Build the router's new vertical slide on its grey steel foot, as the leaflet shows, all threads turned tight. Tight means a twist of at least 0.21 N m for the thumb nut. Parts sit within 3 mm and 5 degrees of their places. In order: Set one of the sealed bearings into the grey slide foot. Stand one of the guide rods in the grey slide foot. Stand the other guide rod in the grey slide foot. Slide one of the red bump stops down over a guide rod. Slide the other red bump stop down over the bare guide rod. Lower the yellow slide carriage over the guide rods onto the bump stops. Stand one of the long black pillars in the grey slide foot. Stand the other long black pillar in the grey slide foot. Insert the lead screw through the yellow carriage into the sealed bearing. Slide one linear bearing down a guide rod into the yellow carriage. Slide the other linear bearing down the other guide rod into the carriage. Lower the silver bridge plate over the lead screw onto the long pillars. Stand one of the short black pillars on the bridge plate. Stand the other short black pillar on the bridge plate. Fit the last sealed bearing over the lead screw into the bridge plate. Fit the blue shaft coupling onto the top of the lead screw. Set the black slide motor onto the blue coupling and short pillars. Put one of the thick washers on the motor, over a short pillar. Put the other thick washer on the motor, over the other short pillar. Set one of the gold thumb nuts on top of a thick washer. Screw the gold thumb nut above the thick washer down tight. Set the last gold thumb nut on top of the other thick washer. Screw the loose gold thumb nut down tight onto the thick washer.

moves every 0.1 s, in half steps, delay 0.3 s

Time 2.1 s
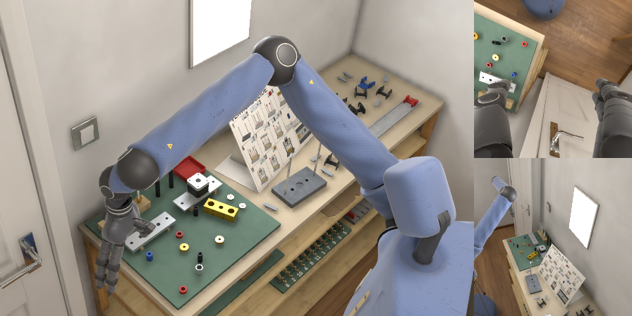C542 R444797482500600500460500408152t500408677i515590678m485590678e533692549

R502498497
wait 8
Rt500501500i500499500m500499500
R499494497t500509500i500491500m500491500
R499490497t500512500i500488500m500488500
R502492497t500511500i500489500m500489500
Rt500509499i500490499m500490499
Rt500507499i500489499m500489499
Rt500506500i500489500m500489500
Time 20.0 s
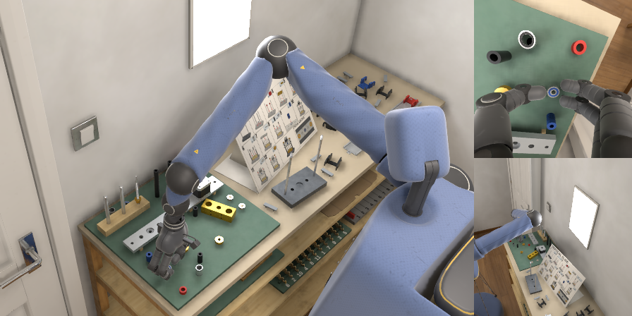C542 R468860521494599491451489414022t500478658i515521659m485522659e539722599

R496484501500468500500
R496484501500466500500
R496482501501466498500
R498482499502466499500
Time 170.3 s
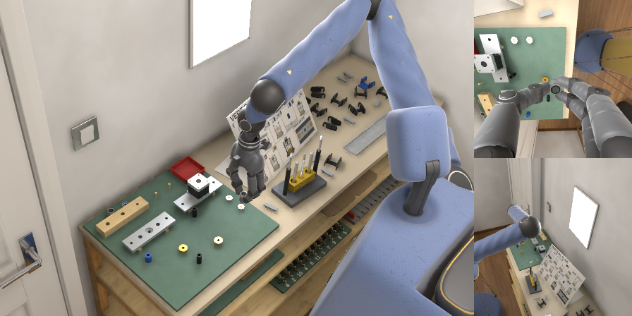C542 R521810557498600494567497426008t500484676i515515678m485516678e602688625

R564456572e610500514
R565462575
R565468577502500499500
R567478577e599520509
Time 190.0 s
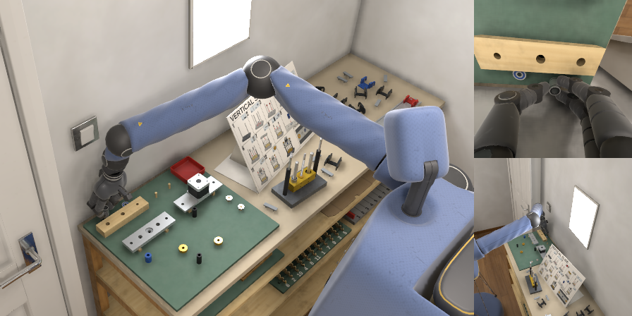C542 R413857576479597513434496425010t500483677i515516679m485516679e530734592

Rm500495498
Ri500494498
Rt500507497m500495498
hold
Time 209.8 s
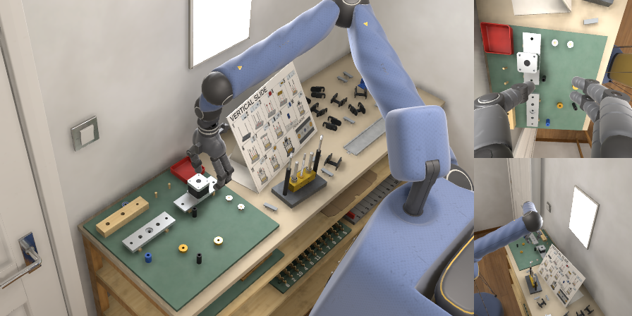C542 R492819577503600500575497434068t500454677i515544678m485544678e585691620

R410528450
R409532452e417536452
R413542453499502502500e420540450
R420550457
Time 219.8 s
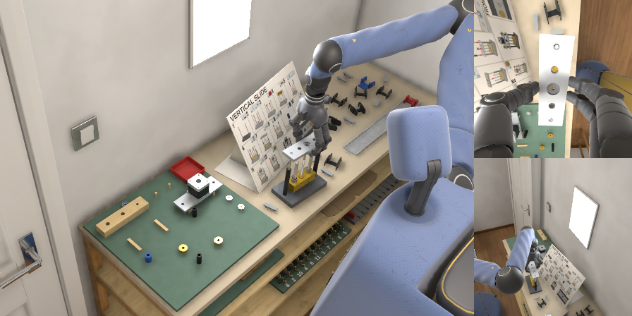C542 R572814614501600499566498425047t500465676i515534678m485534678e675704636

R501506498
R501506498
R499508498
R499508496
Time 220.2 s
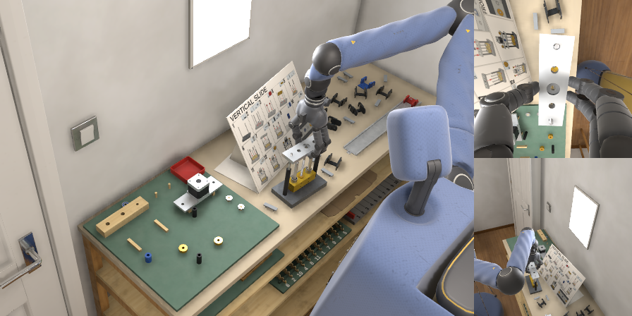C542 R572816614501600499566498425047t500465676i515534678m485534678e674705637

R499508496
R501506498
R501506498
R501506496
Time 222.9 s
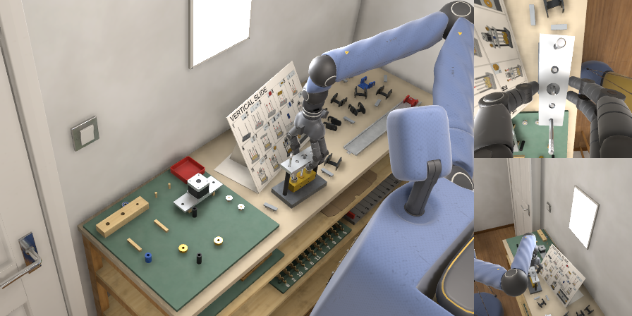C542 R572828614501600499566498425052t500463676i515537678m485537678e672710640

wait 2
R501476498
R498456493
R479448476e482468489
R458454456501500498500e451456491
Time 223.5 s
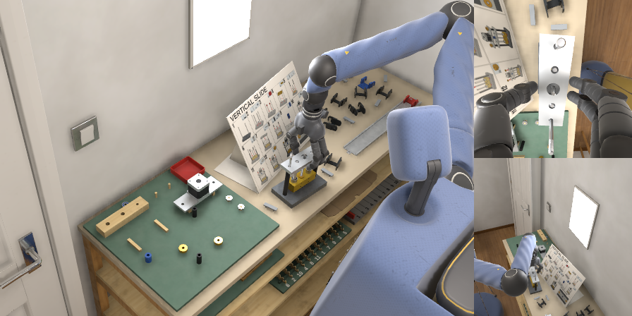C542 R573828614501600499566498425057t500460676i515539678m485539678e672710640

R441468439e427460495
R433484433e416470499
R430496428498498499500e408474497
R430502426e404480496
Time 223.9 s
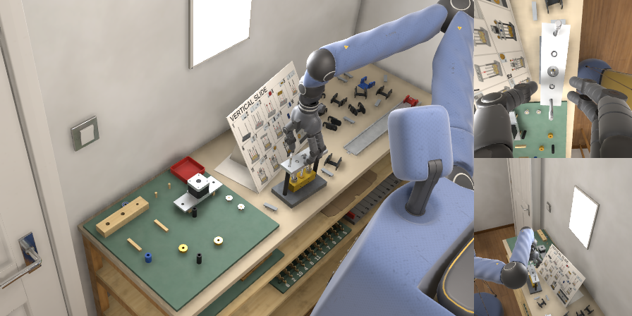C542 R566818608502600499566499425057t500460676i515539678m485539678e667703638

R429506424498500499500e400486495
R427510423e396492494
R426516425498500501500e397498490
R426520425498500501500e398504488
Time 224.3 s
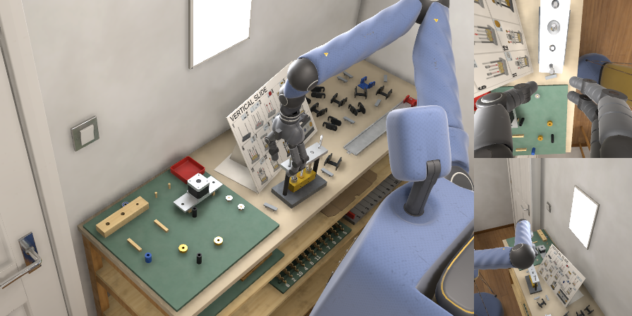C542 R551818593503600499567497425057t500460676i515539678m485539678e645696636

R428526426e396510486
R428528428498500501500e397516484
R430530428e397520482
R430532428498498499500e398524480
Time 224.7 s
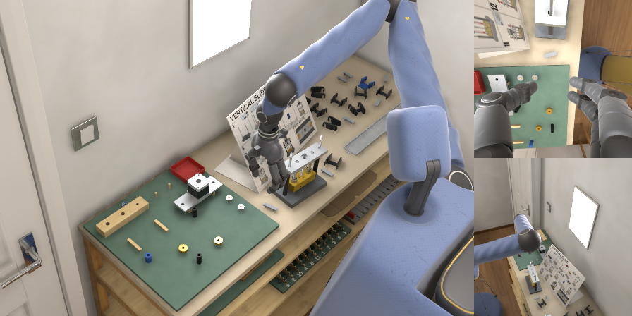C542 R535822577504600498566496425057t500460676i515539678m485539678e620693633

R430534428e399526474
R429536430498500501500e403528469
R431536431e407530468
R432536429498500501500e408534466
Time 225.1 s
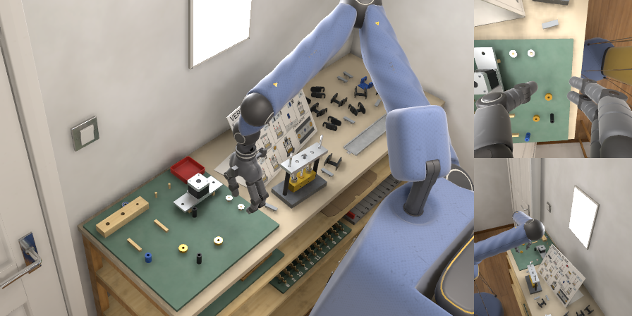C542 R520829562505600497567495426057t500460676i515539678m485539678e596696627

R432536429e411536462
R431534431e414536457
R435534433500500500500e420536459
R441530439e430532459
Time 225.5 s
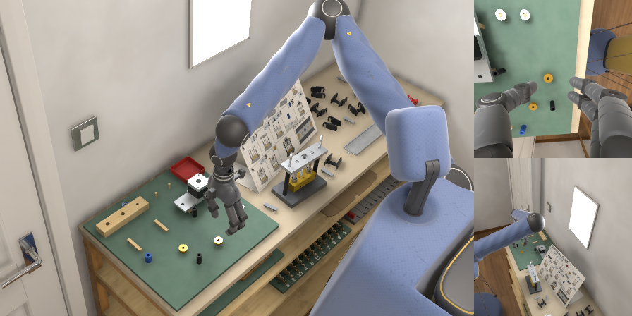C542 R505837547505600496567494426057t500460676i515539678m485539678e574701619

R456522454498500501500e452526471
R471512468
R488506484499500502500
hold
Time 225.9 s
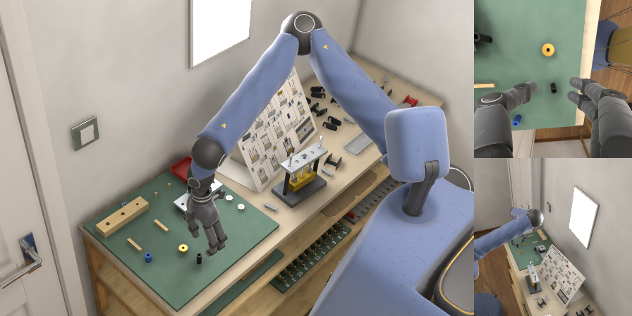C542 R491845534506600496567493426057t500460676i515539678m485539678e555708608

R499498498
hold
hold
hold
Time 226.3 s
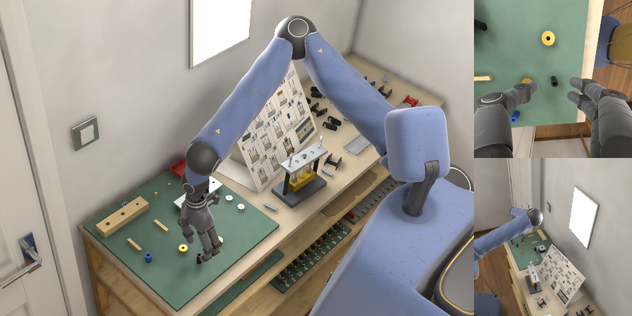C542 R488846532505600496567493426057t500460676i515539678m485539678e551710606

Rt500508500i500492500m500491500
Rt500512500i500488500m500488500
Rt500512500i500488500m500488500
Rt500512500i500488500m500487500
Rt500502500i500498500m500498500
Rt500507498i500494498m500494498
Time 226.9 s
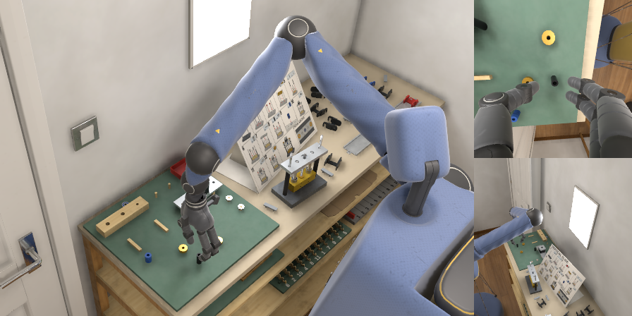C542 R488846531505600495567493426046t500466676i515534678m485533678e551710606

Rt500501500i500499500m500499500
Rt500507498i500494498m500493498
Rt500500501i500499501m500499501
Rt500502500i500498500m500498500
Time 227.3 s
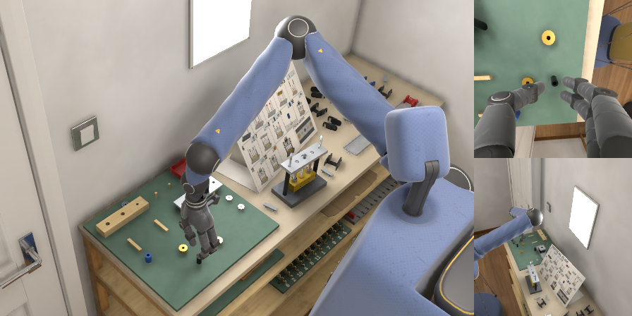C542 R488846532505600495567493426028t500475676i515525678m485524678e551710606

Rt500507498i500494499m500495499
Rt500500501i500499500m500499500
Rt500505499i500495499m500495499
Rt500496502i500502501m500502501
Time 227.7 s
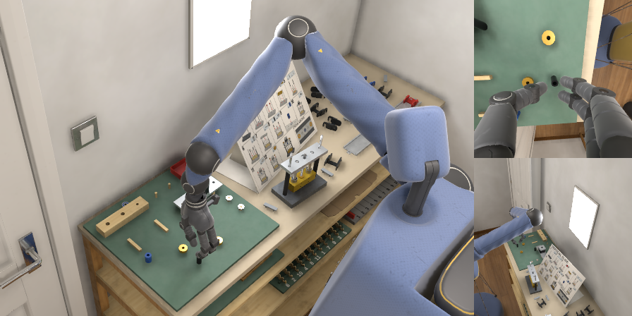C542 R488846532505600495567493426020t500478676i515522678m485521678e551710606

Ri500501501
hold
hold
hold
hold
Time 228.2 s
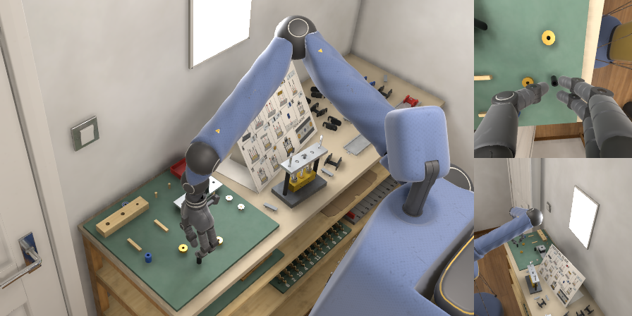C542 R488846532505600495567493426016t500480676i515519677m485518678e551710606

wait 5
R501506496
R502518494
R500528494
R499532496
R501530498
R502524499
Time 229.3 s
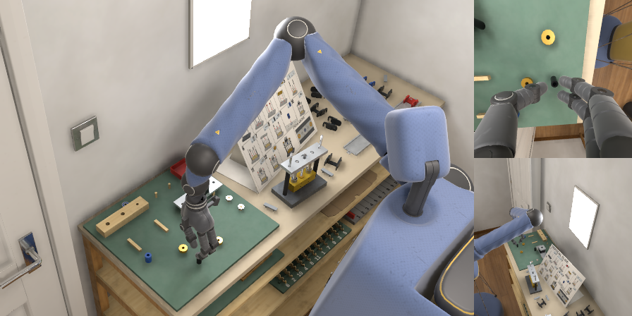C542 R488848531505600495567493426019t500479677i515520678m485520678e550711606

R501514498
hold
hold
R501498496
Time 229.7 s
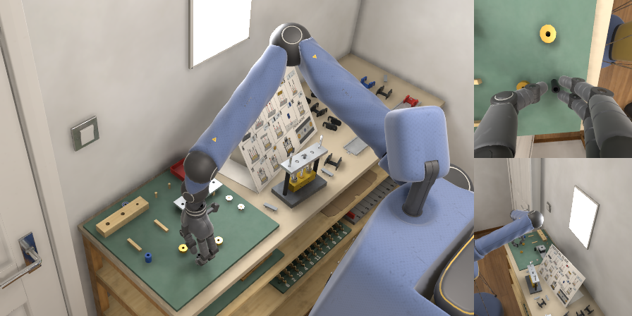C542 R488855531505600495567493426019t500479677i515520678m485520678e548716606

hold
hold
Rt500504500i500496500m500496500
Rt500505500i500495500
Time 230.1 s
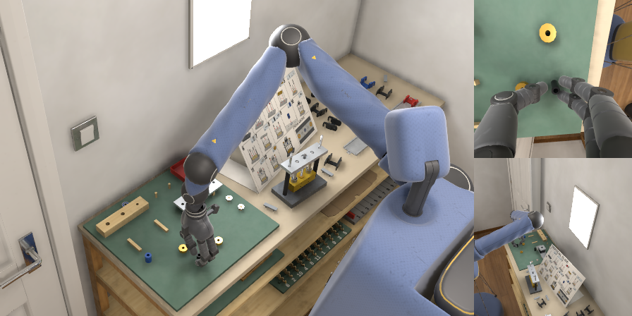C542 R488856531505600495567493426019t500479677i515520678m485520678e548717606

Rt500505500m500495500
Rt500505500i500495500m500495500
Rt500505500i500495500m500495500
Rt500505500i500495500m500495500
Rt500501500i500495500m500495500
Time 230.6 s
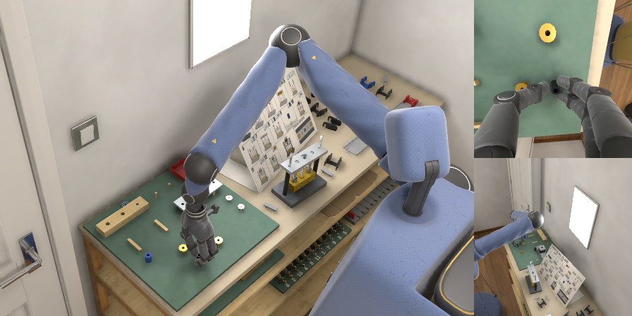C542 R488856531505600495567493426011t500483677i515516678m485516678e548717606

Rt500502499i500498499m500499499
Rt500505497i500497498m500498498
hold
Rt500506498i500496498m500497499
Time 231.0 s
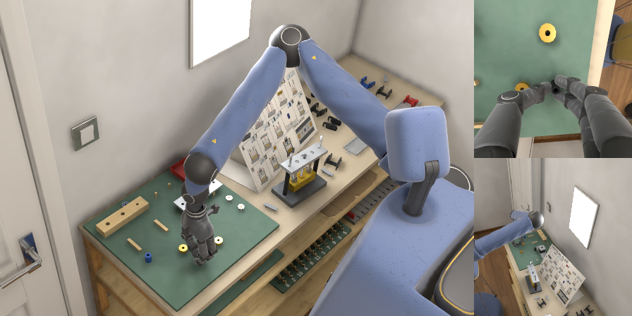C542 R488856531505600495567493426003t500486677i515512679m485512678e548717606

hold
Ri500495499
hold
hold
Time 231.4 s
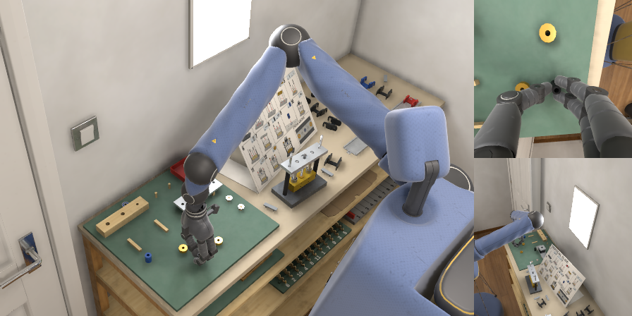C542 R488856531505600495567493426002t500488676i515512678m485511677e548717606

R507480506
R517460515e529470514
R530444528i500494498e547460525
R541438540e562456533
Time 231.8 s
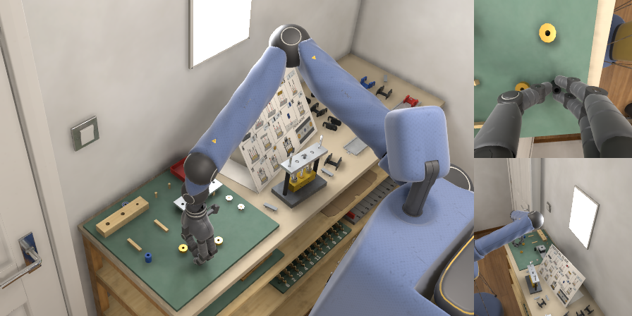C542 R488856531505600495567493426001t500488676i515512679m485510677e548717606

R546438545e569458536
R548438547e573460536
R549436550e578458535
R551434550e584458534
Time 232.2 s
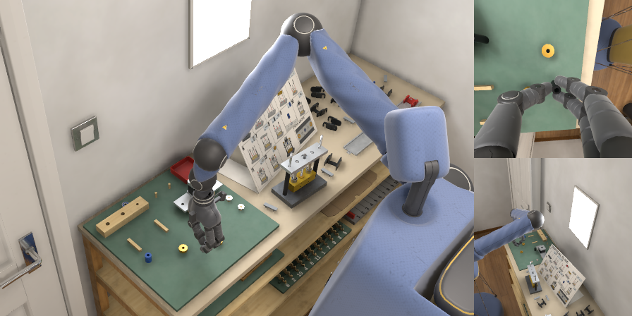C542 R494845537504600496567494426001t500488676i515512679m485510677e558708611

R553430551e589460531
R554430553e594462528
R556430556e596462527
R558432556e597466523
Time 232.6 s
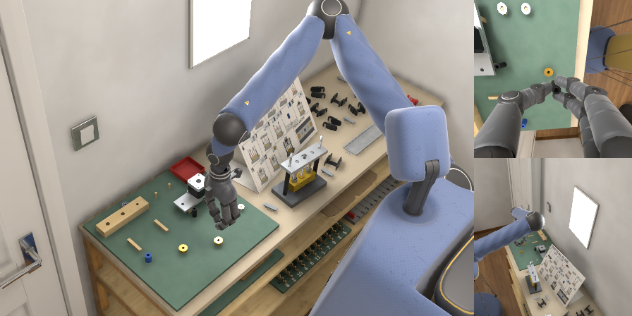C542 R505832548504600495567494426001t500488676i515512679m485510677e575699619

R559438559e600472522
R561444561e602480522
R564450564501502498500e604486521
R567458569e607492519
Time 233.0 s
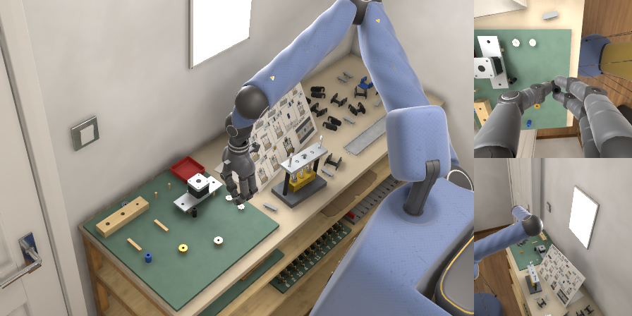C542 R517817561504600495567494426001t500488676i515512679m485510677e597690624

R571466570e605500519
R570472572i500494497m500499500e603506518
R570480572e601512516
R570488572e597518515
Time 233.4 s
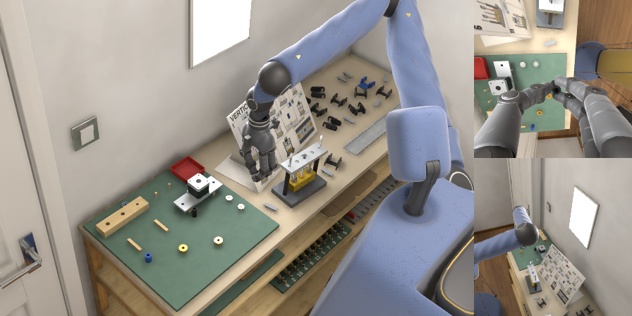C542 R531807575504600495566493425001t500488676i515512679m485510677e620686629

R567494569e590522513
R562496564e580524510
R548498547e560520507
R531498531e538514504
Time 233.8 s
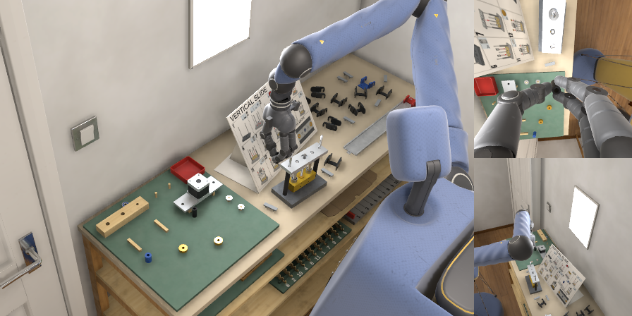C542 R547802592504600494566493425001t500488676i515512678m485510678e643689632

R513498514
Rt500503499i500496498m500500501
hold
Ri500495498
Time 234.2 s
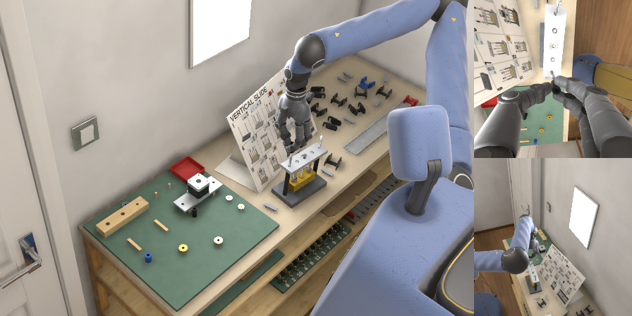C542 R558802603504600494566493425001t500488676i515512678m485510678e657692634

Rm500499499
R501502498
R501506498
R501508498
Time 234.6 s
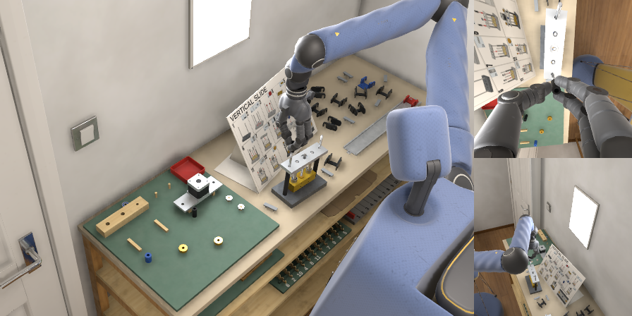C542 R558802603505600495566493425002t500488677i515512678m485511679e657692634

R499506498498502499500
R499506496
R501506496
R501506496
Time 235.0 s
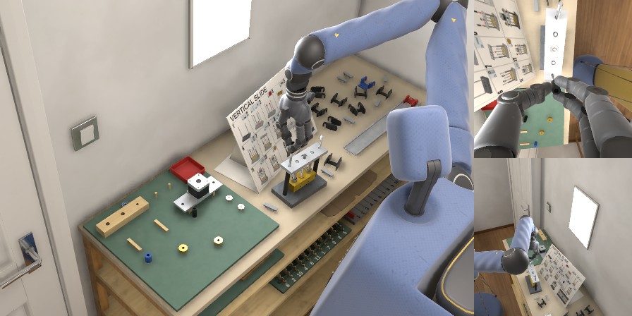C542 R558804604505600495566493425001t500488677i515512678m485511678e657693634

R501506498
R501508498
R499506498
R499502496
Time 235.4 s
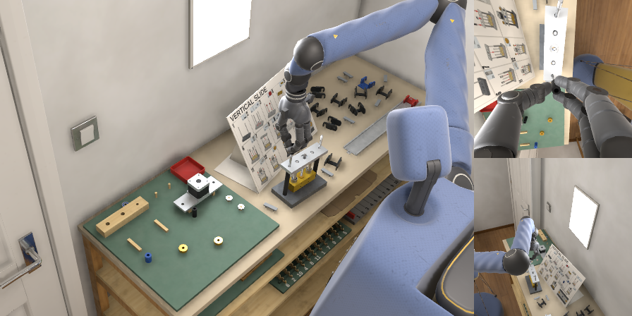C542 R558806603505600494566492425001t500488677i515512678m485511678e657694635

hold
hold
hold
R501516498
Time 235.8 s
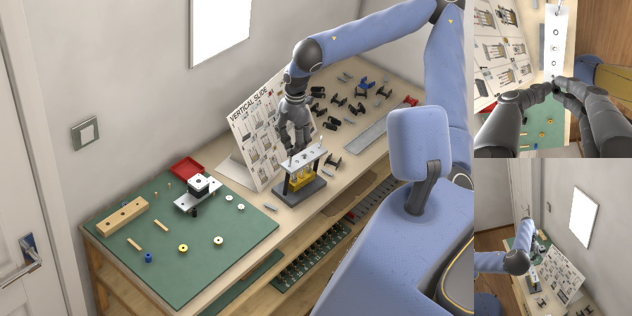C542 R558807604505600494566492425001t500488677i515512678m485511678e656695635

R501534498
R501544498e493522513
R499544496e493520511
R499532496
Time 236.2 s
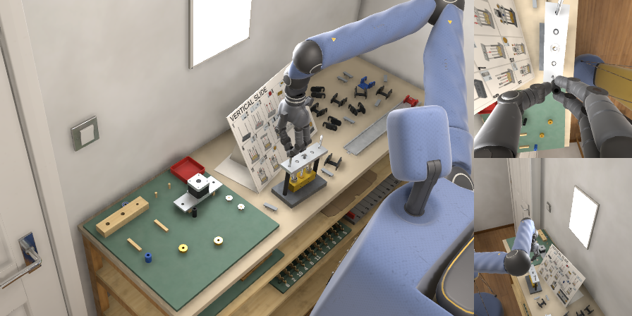C542 R558810604505600494566492425001t500488677i515512678m485511678e656696636

R501522496
R501510496
hold
hold
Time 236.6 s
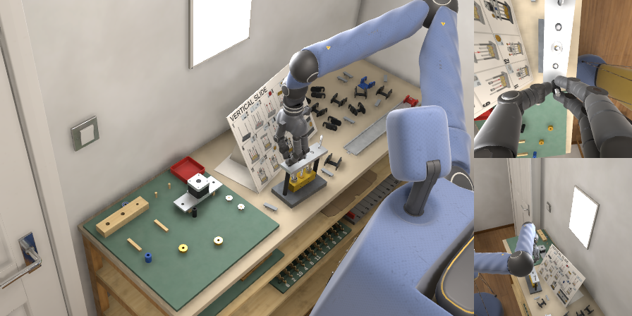C542 R558819604505600494566492425001t500488677i515512678m485511678e653700638

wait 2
Rt500502499i500497499
Rt500501500i500499500m500499500
Rt500499500i500501500m500501500
Rt500498500i500502500m500503500
Rt500497500i500503500m500504500
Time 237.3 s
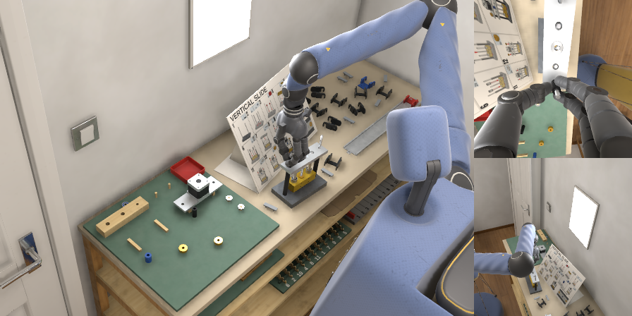C542 R558820603505600494566492425002t500487677i515512678m485511678e653701638

Rt500495500i500505500m500505500
Rt500495500i500506500m500506500
Rt500496500
Ri500502500
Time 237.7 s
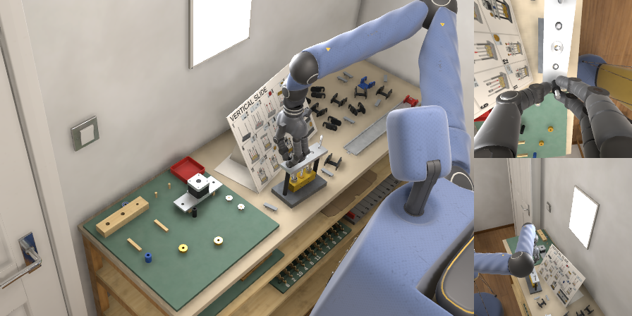C542 R558820604505600494566492425007t500485677i515515678m485514678e653701638

Rm500501500
Ri500499500
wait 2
R501474498t500498500i500501500m500501500
R499450496500498500500
R488424491500492500500e505464481
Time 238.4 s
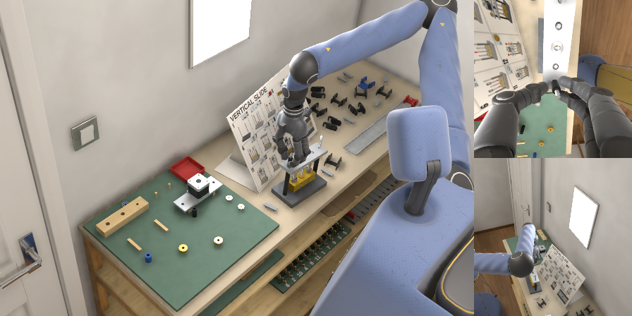C542 R558820604505600494566492425016t500480677i515519678m485519678e653701638

R473412485502486501500e488452476
R450424477502474501500e462452478
R433450470502464501500e439458480
R426476468500462500500e426470483
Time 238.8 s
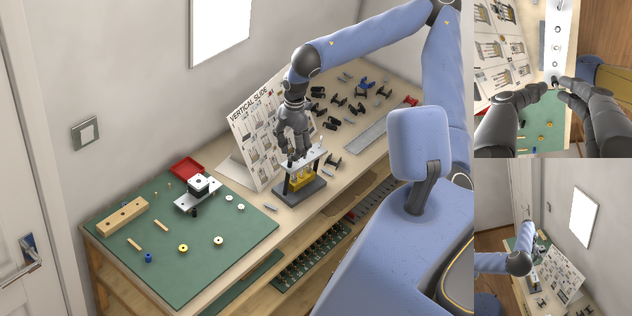C542 R557811603505600494568492427019t500479677i515520678m485520678e655696636

R426490468499462502500e425480487
R427498469501460502500e426486489
R429502469501460502500e425488487
R428512467501462502500e423494486
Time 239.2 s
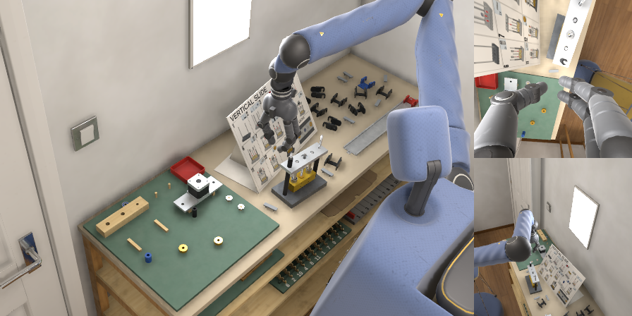C542 R544799598505600496583493444019t500478677i515520678m485520678e642686631

R428522467501462502500e421500488
R427532469501462502500e418508489
R427542469501462502500e418514489
R427554469501460502500e412522488
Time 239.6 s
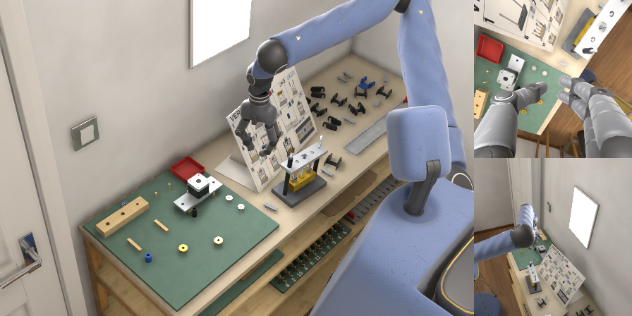C542 R528800592505600498595494471019t500478677i515520678m485520678e624682627

R428564467501460502500e410528487
R431572470501464502500e410536489
R433580470501464502500e410542487
R435584471501464502500
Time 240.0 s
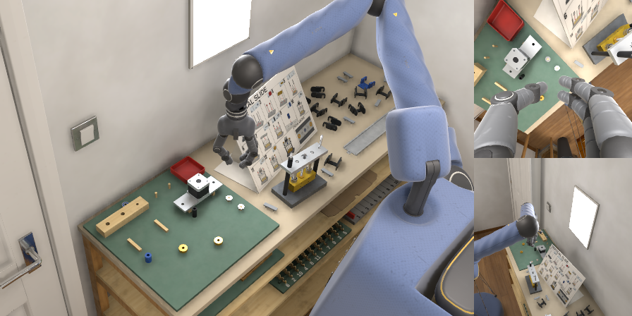C542 R512810586505600501600495500019t500478677i515520678m485520678e604684623

R435584473501466502500
R439580474501468502500
R444576475502470501500
R457558481502476501500e441534481
